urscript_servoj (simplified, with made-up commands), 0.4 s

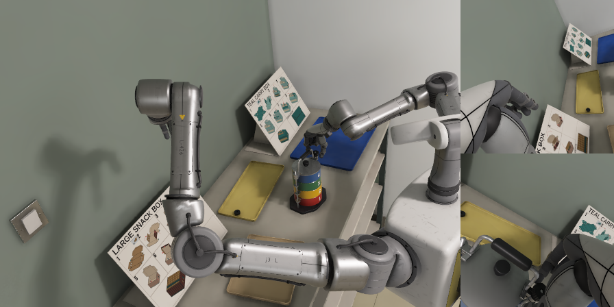R joints 74 73 -77 123 54 -62 71, 650 -244 1003, 0 0 -100, 99 12 0, 17, tips 15 27 134, 16 74 135, 7 48 70, -11 45 63. L joints 95 76 -38 90 102 -99 15, 604 350 1392, 0 -1 -100, -87 50 0, 104, tips 9 10 133, 25 -112 135, 6 -113 135, -11 -113 131. Torso joints 703. Base. Camera -263 792 1995, 68 -47 -56, -65 -75 -15
right: servoj([1.2937, 1.2770, -1.3513, 2.1433, 0.9387, -1.0802, 1.2311])
right: rq_move(213)
right: set_thumb([0.015, 0.027, 0.134])
right: set_index([0.016, 0.074, 0.135])
right: set_middle([0.007, 0.048, 0.070])
right: set_ring([-0.011, 0.045, 0.063])
left: servoj([1.6501, 1.3352, -0.6564, 1.5747, 1.7869, -1.7215, 0.2533])
left: rq_move(0)
left: set_thumb([0.009, 0.010, 0.133])
left: set_index([0.025, -0.112, 0.135])
left: set_middle([0.006, -0.113, 0.135])
left: set_ring([-0.011, -0.113, 0.131])
set_torso([0.703])
set_base([0.000, 0.000, 0.0000])

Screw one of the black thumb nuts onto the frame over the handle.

right: servoj([1.2790, 1.3119, -1.3450, 2.1405, 0.9533, -1.0520, 1.1995])
right: rq_move(215)
right: set_index([0.016, 0.073, 0.135])
right: set_middle([0.007, 0.047, 0.074])
right: set_ring([-0.011, 0.045, 0.065])
left: servoj([1.6509, 1.3361, -0.6558, 1.5775, 1.7874, -1.7217, 0.2555])
set_base([0.000, 0.000, -0.0002])
